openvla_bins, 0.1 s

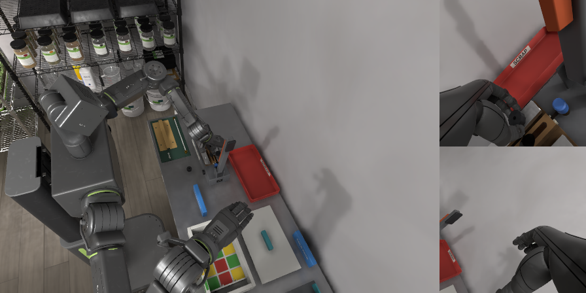R 22 183 658, 27 22 94, 60 -80 2, 81, tips 13 -10 103, 18 89 104, 3 90 105, -11 90 102, -24 88 86. L -9 31 1277, -8 60 80, -97 14 -20, 16, tips 11 -26 104, 20 -55 105, 4 -54 105, -8 -36 47, -18 -35 43. Base. Camera 1978, 7 -59 -80

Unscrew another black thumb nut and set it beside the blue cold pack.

128 128 128 128 128 128 255 128 128 128 128 128 128 128 128 128 128 128 128 128 128 128 128 128 128 128 128 128 47 127 131 129 128 126 129 128 126 129 128 128 128 128 128 128 128 128 128
